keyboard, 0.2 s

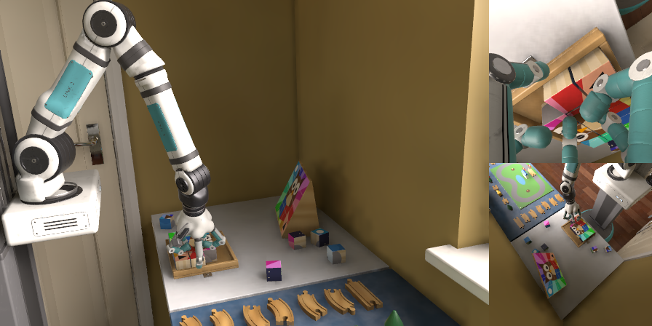R -170 573 1169, -9 95 31, -24 -32 92, 55, tips 0 -49 145, 26 -8 108, 18 23 146, -18 23 147, -25 -8 108. Base. Camera 631, -2 27 96, 100 6 0

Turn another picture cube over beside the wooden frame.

> x4
